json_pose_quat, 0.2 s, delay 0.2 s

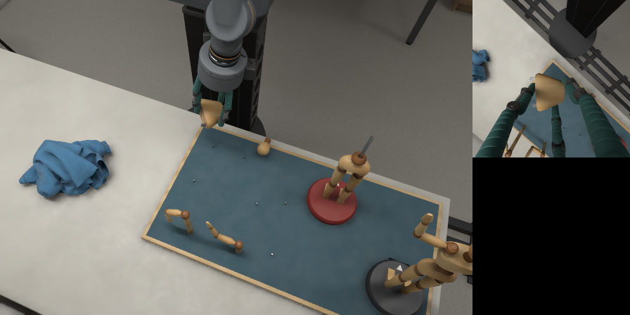R 310 135 165, 1 -16 -99, -99 10 -3, 64. Base. Camera 800 379 891, -46 -17 -87, -36 93 1
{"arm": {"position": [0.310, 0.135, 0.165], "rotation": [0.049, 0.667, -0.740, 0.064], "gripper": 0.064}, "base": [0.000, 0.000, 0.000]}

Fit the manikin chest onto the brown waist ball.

{"arm": {"position": [0.322, 0.215, 0.228], "rotation": [-0.043, 0.808, -0.558, 0.184], "gripper": 0.055}}
